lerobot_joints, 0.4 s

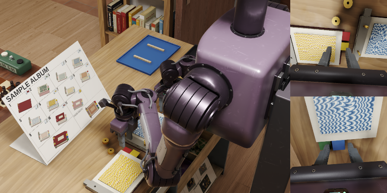R joints -2 5 10 87 -51 -83 -49, 414 -259 27, -1 0 -100, 100 0 -1, 45. L joints 12 -1 -47 84 66 -99 160, 418 24 97, -1 0 -100, 0 -100 0, 35. Torso joints 927. Base. Camera -228 842 1204, 43 -62 -65, -83 -56 0
{"right_j1.pos": -2.3, "right_j2.pos": 5.3, "right_j3.pos": 9.7, "right_j4.pos": 86.9, "right_j5.pos": -51.1, "right_j6.pos": -83.1, "right_j7.pos": -48.8, "right_grip.pos": 41, "left_j1.pos": 12.5, "left_j2.pos": -0.9, "left_j3.pos": -46.8, "left_j4.pos": 84.3, "left_j5.pos": 66.4, "left_j6.pos": -99.3, "left_j7.pos": 160.2, "left_grip.pos": 32, "t1.pos": 926.5, "forward.pos": 0.0, "left.pos": 0.0, "turn_left.pos": 0.0}

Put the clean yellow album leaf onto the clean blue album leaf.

{"right_j1.pos": -1.5, "right_j2.pos": -2.0, "right_j3.pos": 17.1, "right_j4.pos": 93.1, "right_j5.pos": -56.1, "right_j6.pos": -92.0, "right_j7.pos": -51.2, "right_grip.pos": 41, "left_j1.pos": 12.5, "left_j2.pos": -0.9, "left_j3.pos": -46.8, "left_j4.pos": 84.3, "left_j5.pos": 66.4, "left_j6.pos": -99.3, "left_j7.pos": 160.2, "left_grip.pos": 32, "t1.pos": 926.5, "forward.pos": 0.0, "left.pos": 0.1, "turn_left.pos": 0.0}
